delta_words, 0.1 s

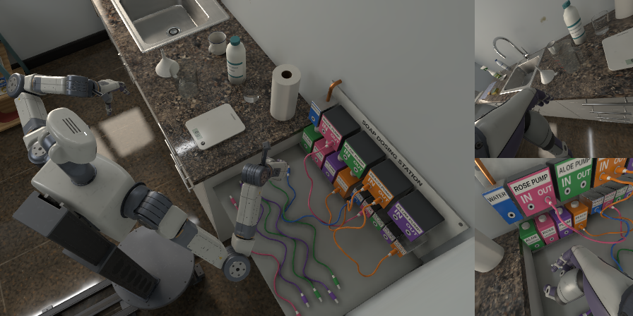R 94 1212 683, -13 68 73, 95 29 -10, 16, tips 15 26 124, 15 69 125, 6 43 74, -10 40 66, -22 39 60. L -526 1103 903, 0 100 0, -46 0 -89, 96, tips 15 12 123, 21 -106 124, 4 -106 125, -13 -107 122, -28 -104 102. Base. Camera 1375, -4 87 50, 100 4 0

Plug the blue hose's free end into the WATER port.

R right 18 down 42 away 15 tipnear 1 cw 3 tipright 5t500500500i500500500m500500500l500500500 L right 0 B500500500
